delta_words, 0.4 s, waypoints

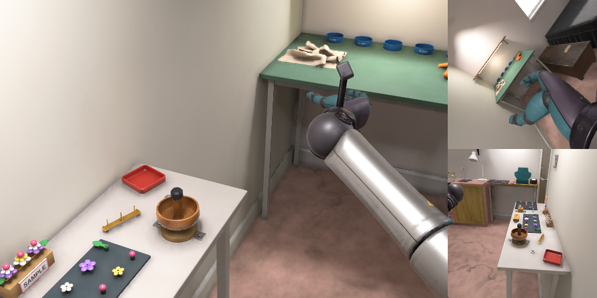R 225 421 922, -28 16 95, 95 15 26, 79, tips 15 -1 124, 23 91 125, 6 95 125, -10 40 66, -21 39 60. Camera 640, 0 51 86, 100 0 0

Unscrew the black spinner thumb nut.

R left 59 down 12 near 35 tipnear 8 ccw 10 tipright 11 close 35t500519500i500485500m500481500r500500500l500500500
